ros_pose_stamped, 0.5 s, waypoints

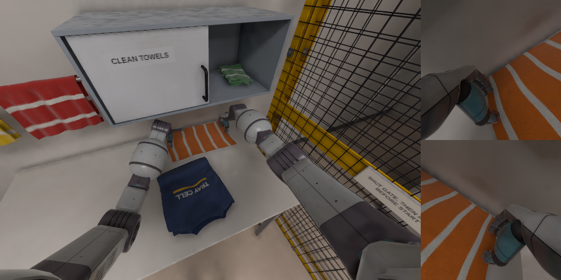R 938 -99 38, 2 0 -100, 94 35 2, 52, tips 21 22 153, 30 94 155, 6 94 155. L 802 268 40, 2 1 -100, -94 -35 -2, 53, tips 22 -22 153, 30 -95 154, 6 -95 155. Base. Head 0 46. Camera 117 0 764, 69 0 -72, 0 -100 0
right_pose: {position: {x: 0.9380, y: -0.0990, z: 0.0382}, orientation: {x: 0.571, y: 0.821, z: 0.006, w: 0.006}}
right_gripper: {position: 0.0519}
right_thumb: {thumb_x: 0.0212, thumb_y: 0.0220, thumb_z: 0.1528}
right_index: {index_x: 0.0299, index_y: 0.0942, index_z: 0.1545}
right_middle: {middle_x: 0.0059, middle_y: 0.0944, middle_z: 0.1547}
left_pose: {position: {x: 0.8023, y: 0.2678, z: 0.0401}, orientation: {x: -0.822, y: 0.569, z: -0.005, w: 0.008}}
left_gripper: {position: 0.0529}
left_thumb: {thumb_x: 0.0215, thumb_y: -0.0216, thumb_z: 0.1534}
left_index: {index_x: 0.0300, index_y: -0.0949, index_z: 0.1543}
left_middle: {middle_x: 0.0058, middle_y: -0.0948, middle_z: 0.1547}
base: {forward: 0.0000, left: 0.0000, turn_left: 0.000}
head: {pan: -0.002, tilt: 0.804}

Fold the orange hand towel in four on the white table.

right_pose: {position: {x: 0.9379, y: -0.0975, z: 0.0201}, orientation: {x: 0.571, y: 0.821, z: 0.006, w: 0.007}}
right_gripper: {position: 0.0521}
right_thumb: {thumb_x: 0.0213, thumb_y: 0.0217, thumb_z: 0.1528}
right_index: {index_x: 0.0299, index_y: 0.0937, index_z: 0.1545}
right_middle: {middle_x: 0.0059, middle_y: 0.0945, middle_z: 0.1546}
left_pose: {position: {x: 0.8047, y: 0.2666, z: 0.0204}, orientation: {x: -0.822, y: 0.569, z: -0.006, w: 0.009}}
left_gripper: {position: 0.0530}
left_thumb: {thumb_x: 0.0216, thumb_y: -0.0213, thumb_z: 0.1534}
left_index: {index_x: 0.0299, index_y: -0.0950, index_z: 0.1543}
left_middle: {middle_x: 0.0058, middle_y: -0.0949, middle_z: 0.1547}
base: {forward: 0.0000, left: -0.0001, turn_left: 0.000}
